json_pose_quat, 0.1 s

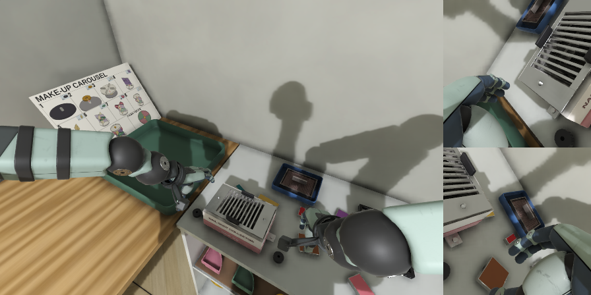R 397 -147 121, -1 1 -100, 99 -12 -1, 42, tips 12 12 105, 20 66 106, 5 66 105, -8 34 55. L 486 138 109, 0 0 -100, -85 53 0, 81, tips 13 24 95, 18 -103 95, 3 -104 97, -11 -104 93. Base. Camera 138 14 592, 76 11 -65, 15 -99 0
{"right": {"position": [0.397, -0.147, 0.121], "rotation": [0.004, -0.747, -0.665, 0.000], "gripper": 0.042, "thumb": [0.012, 0.012, 0.105], "index": [0.020, 0.066, 0.106], "middle": [0.005, 0.066, 0.105], "ring": [-0.008, 0.034, 0.055]}, "left": {"position": [0.486, 0.138, 0.109], "rotation": [0.001, -0.487, 0.873, 0.002], "gripper": 0.081, "thumb": [0.013, 0.024, 0.095], "index": [0.018, -0.103, 0.095], "middle": [0.003, -0.104, 0.097], "ring": [-0.011, -0.104, 0.093]}, "base": [0.000, 0.000, 0.000]}

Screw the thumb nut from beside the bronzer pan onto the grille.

{"right": {"position": [0.397, -0.148, 0.121], "rotation": [0.005, -0.747, -0.665, 0.000], "index": [0.020, 0.067, 0.106]}, "left": {"position": [0.487, 0.143, 0.109], "rotation": [0.000, -0.486, 0.874, 0.003], "thumb": [0.013, 0.025, 0.095], "index": [0.018, -0.104, 0.095], "ring": [-0.010, -0.104, 0.094]}}
